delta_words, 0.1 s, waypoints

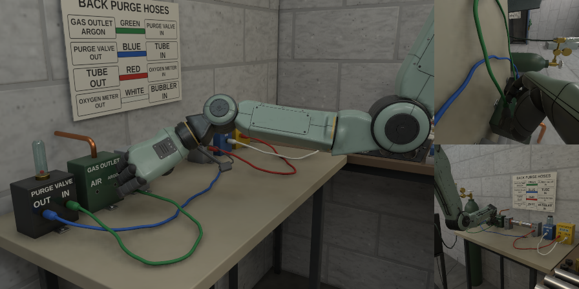R -199 303 793, -66 62 42, -54 0 -84, 2, tips 22 41 129, 27 69 131, 8 54 76, -14 52 68. Base. Camera 1207, 0 25 97, 100 1 0

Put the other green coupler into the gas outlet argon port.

R left 1 away 1 tipaway 0 close 2t503506497i499493496m500500501r500500499 B500500500
